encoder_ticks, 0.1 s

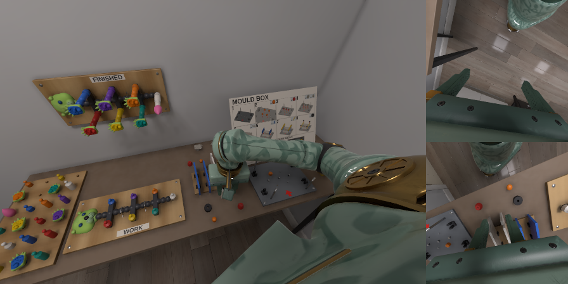R joints 32 52 -42 136 111 -137 144, 317 -237 102, -1 0 -100, 48 88 -1, 36. L joints 14 117 -46 135 98 -51 130, 252 436 130, 1 -2 -100, -99 13 -2, 110. Torso joints 339. Base. Head -36 44. Camera 132 -48 579, 58 -42 -70, -59 -81 0
2409,2638,1575,3598,3309,484,3685,36,2210,3383,1520,3588,3164,1469,3524,110,339,0,0,2048,1641,2551

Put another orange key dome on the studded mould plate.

2395,2555,1499,3588,3223,472,3781,36,2212,3384,1519,3589,3164,1471,3523,110,339,0,0,2048,1641,2551
